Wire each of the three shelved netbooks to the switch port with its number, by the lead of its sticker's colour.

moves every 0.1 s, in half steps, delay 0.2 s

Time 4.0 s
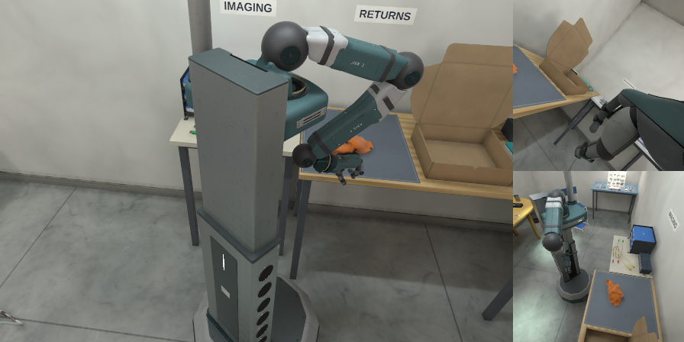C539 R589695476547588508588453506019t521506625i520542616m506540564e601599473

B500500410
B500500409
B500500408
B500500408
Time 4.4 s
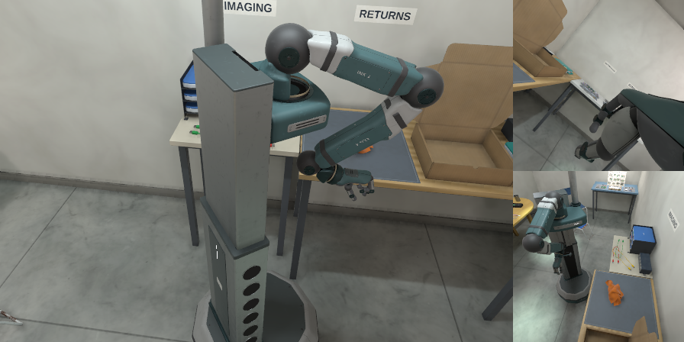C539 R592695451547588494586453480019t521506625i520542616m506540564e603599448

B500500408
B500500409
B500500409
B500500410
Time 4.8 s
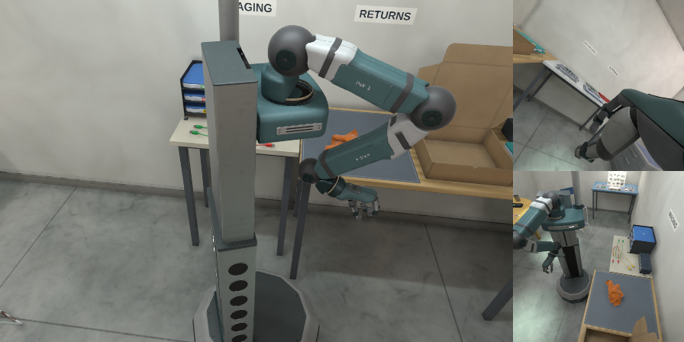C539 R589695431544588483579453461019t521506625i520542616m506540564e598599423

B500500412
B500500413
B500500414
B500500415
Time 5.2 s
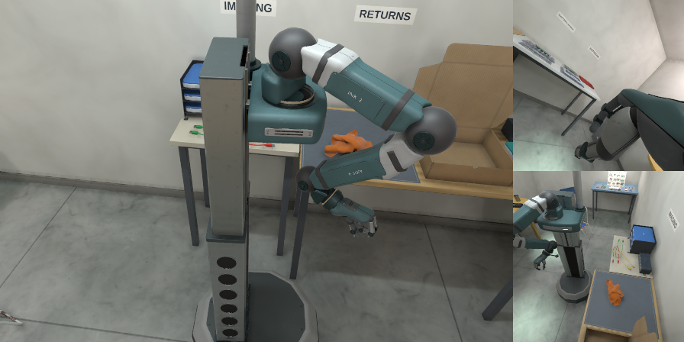C539 R580695411539588473566453442019t521506625i520542616m506540564e587599401

B500500418
B500500420
B500500422
B500500424
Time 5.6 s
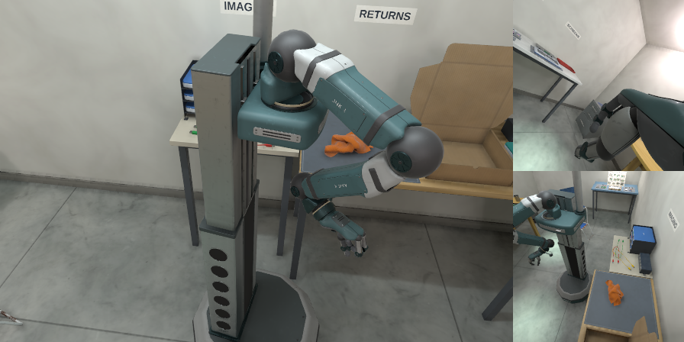C539 R566695393530588463548453426019t521506625i520542616m506540564e572599383

B500500427
B500500430
B500500433
B500500436
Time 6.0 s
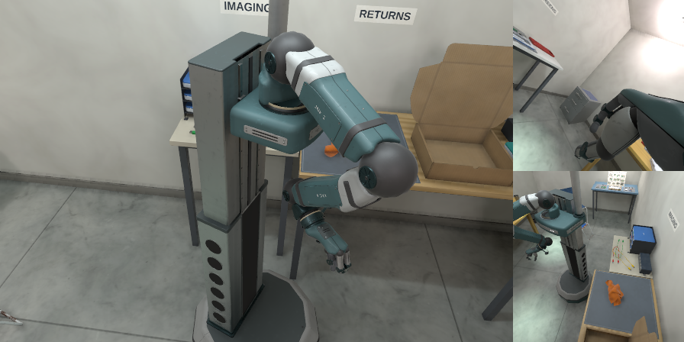C539 R552695382522588458532453418019t521506625i520542616m506540564e555599371

B500500440
B500500444
B500500447
B500500451
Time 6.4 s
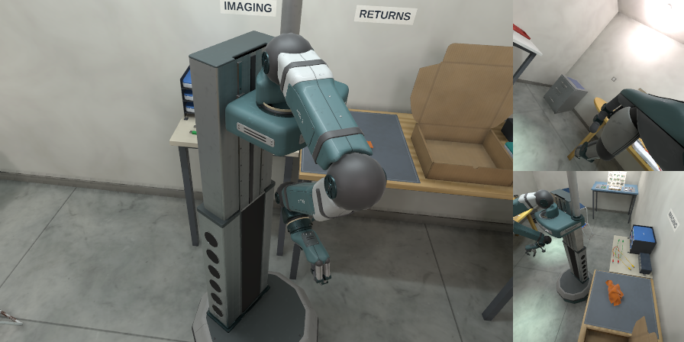C539 R539695376514588455517453414019t521506625i520542616m506540564e539599364

B500500454
B500500459
B500500462
B500500467
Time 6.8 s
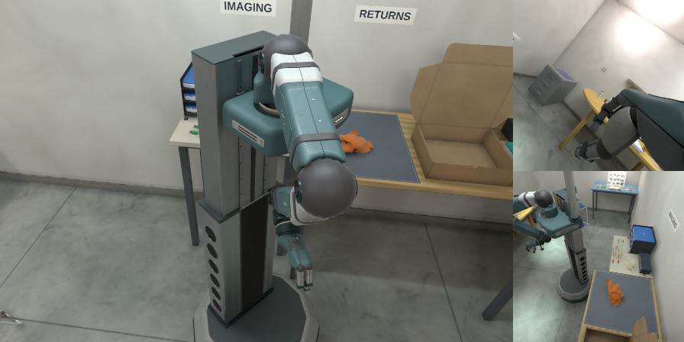C539 R530695373509588453507453412019t521506625i520542616m506540564e527599360

B500500471
B500500476
B500500480
B500500485
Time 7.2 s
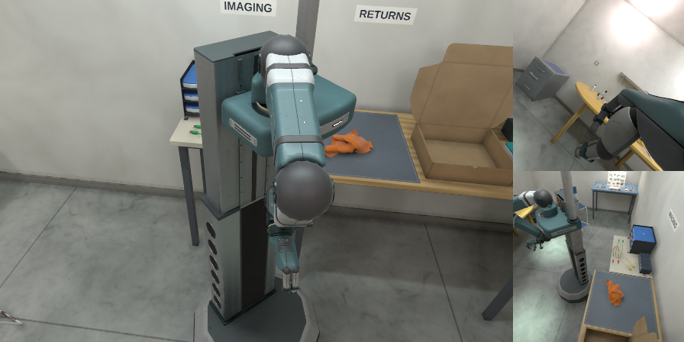C539 R522695371505588453499453412019t521506625i520542616m506540564e519599359

R502500501 B500500490
B500500494
B499500499
B495500507
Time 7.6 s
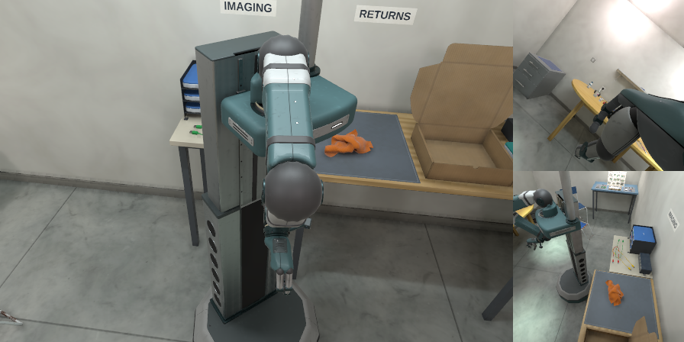C539 R520695371503588453496453412019t521506625i520542616m506540564e516599359

B488500519
B480499531
B473499542
B467498550
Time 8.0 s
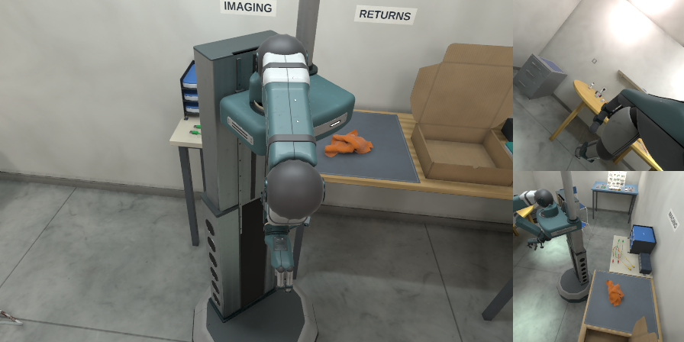C539 R521695375505588453500453412019t521506625i520542616m506540564e518599363

B462498558
B457497566
B452497572
R501500503 B449496577
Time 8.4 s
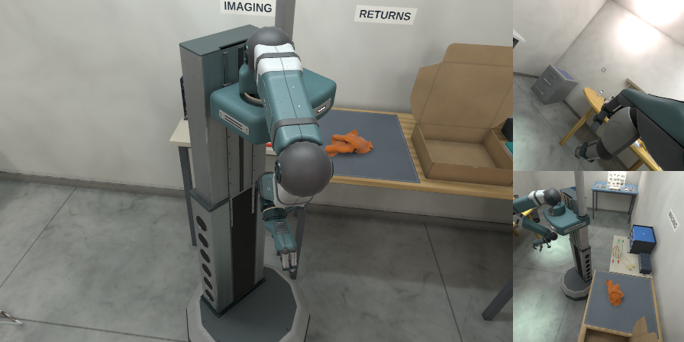C539 R525695390513588454515453413019t520506625i520542616m506540564e523599378

B447496580
B447496581
R501500499500500500500 B446496581
B448496580
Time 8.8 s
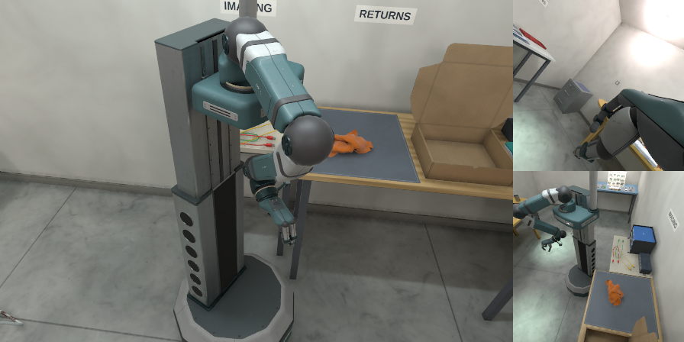C539 R525695414523588459535453419019t520506625i520542616m506540564e527599401

B449496577
B452496572
B456497565
B461497557
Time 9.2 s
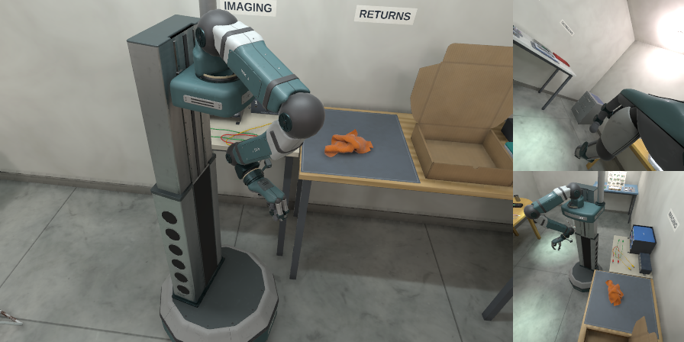C539 R520695435532588465552453429019t520506625i520542616m506540564e525599423

R501500497 B467498549
B473498540
B480499530
B487499519
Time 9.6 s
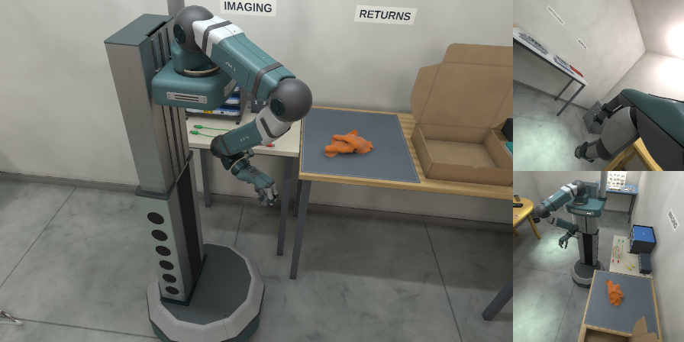C539 R513695450538588471563453439019t520506625i520541616m506540564e520599437

B495499509
hold
hold
B500500500 E505501
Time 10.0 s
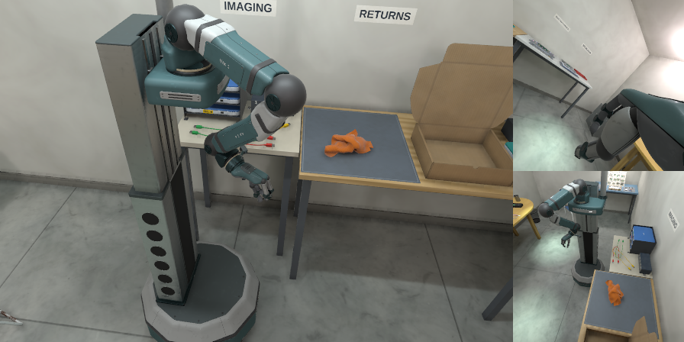C539 R512695451538588471564453440019t520506625i520541616m506540564e519599440

E523506
E550513
E583521
E614529
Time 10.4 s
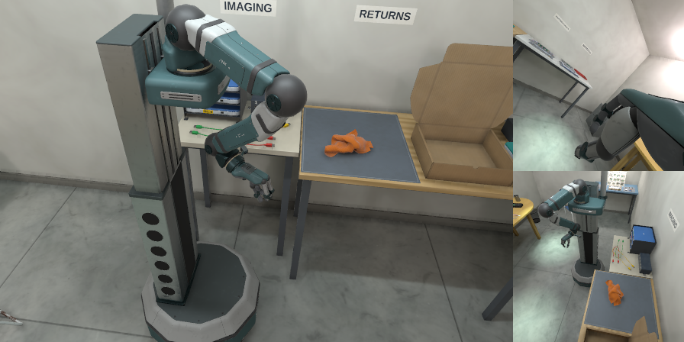C539 R512695451538588471564453440019t520506625i520541616m506540564e519599440

E639535
E655539
E662541
E660541
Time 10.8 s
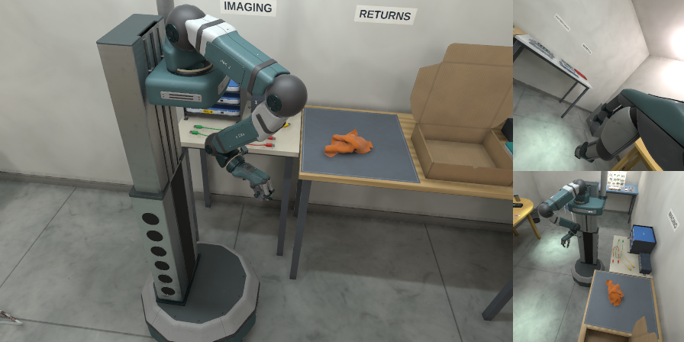C539 R512695451538588471564453440019t520506625i520541616m506540564e519599440

E649538
E628533
E600525
E565517
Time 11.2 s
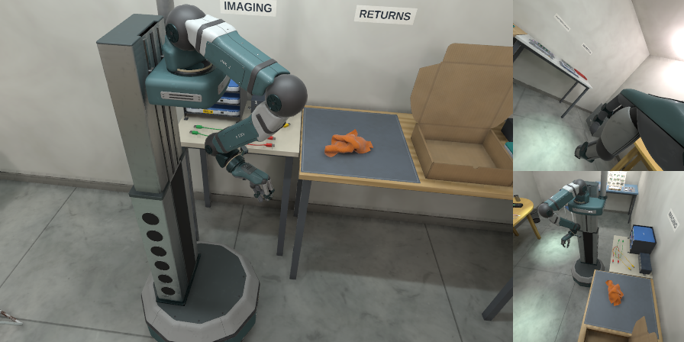C539 R512695451538588471564453440019t520506625i520541616m506540564e519599440

hold
hold
hold
hold
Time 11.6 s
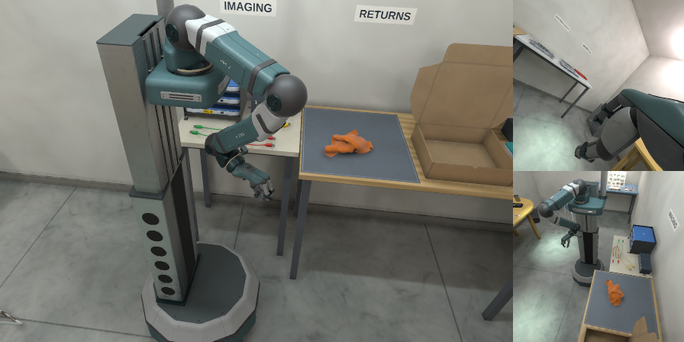C539 R512695451538588471564453440019t520506625i520541616m506540564e519599440

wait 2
R505498502502500499500
R530492510512494501500
R558486522524488504500
R584480534535486507500
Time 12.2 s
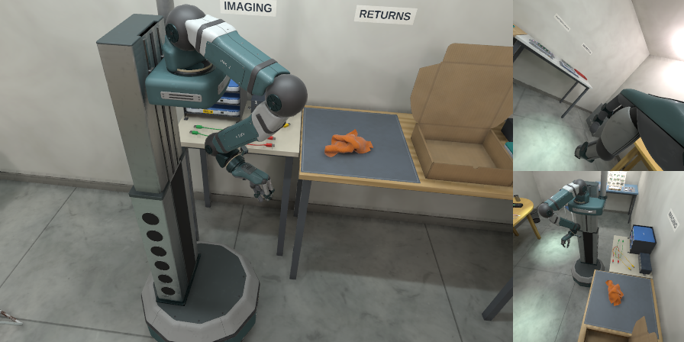C539 R513695452538588473564453439019t520506625i520541616m506540564e521596442

R600476544540488509500
R606472550542490512500
R605472557542492517500
R599474564539494521500
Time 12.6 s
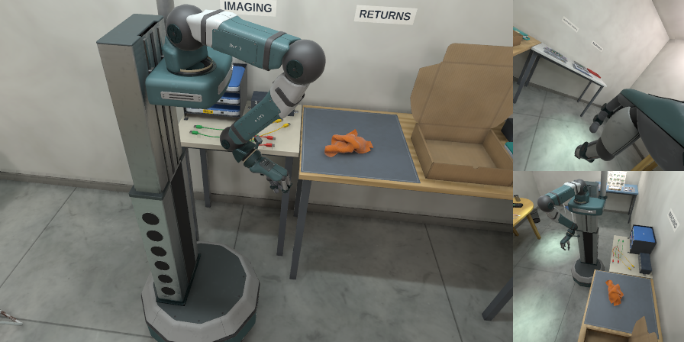C539 R531691460535594499572472436019t520506625i520541616m506540564e531571456

R593474574536496522500
R584474583532496524500
R575474592529498526500
R565476599527498527500
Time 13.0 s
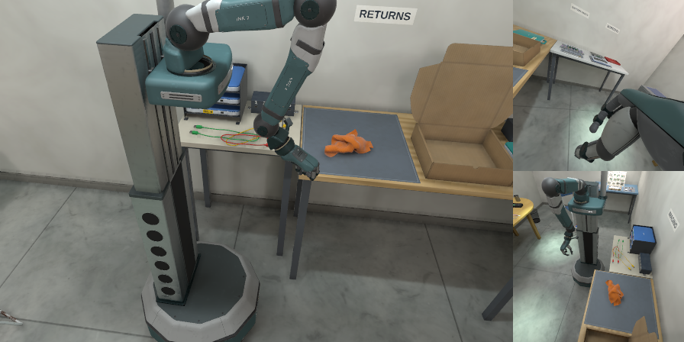C539 R551685475521594526576501435019t520506625i520541616m506540564e533548474

R559476605522500527500
R550476609519500529500
R541476614515500530500
R531478616513500530500
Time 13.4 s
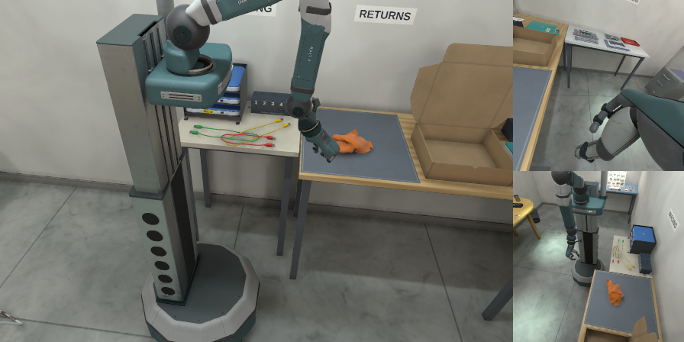C539 R564680496504590543574526438019t520506625i520541616m506540564e530538491

R526478619510502529500
R517478619505502529500
R509476621504502530500
R503476622500502527500
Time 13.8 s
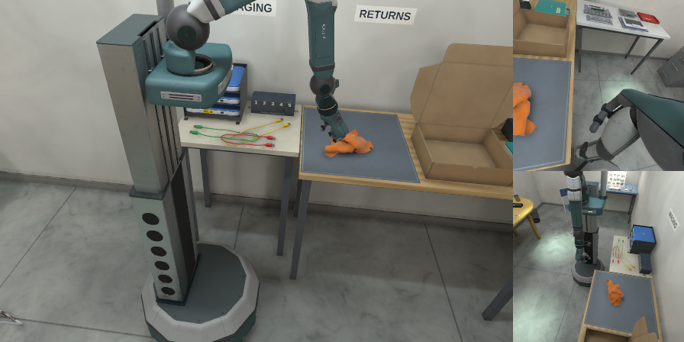C539 R570675523483585550564548440019t520506625i520541616m506540564e527534506

R496476623497502526500
R488476620495502525500
R483476618492502524500
R476476617489502523500
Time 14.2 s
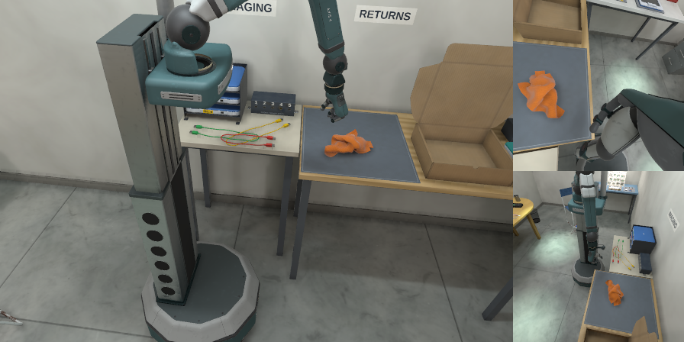C539 R570670545470581550554558439019t520506625i520541616m506540564e524535521

R471476615487502522500
R464476612486502521500
R458476608485500519500
R454476608484500517500
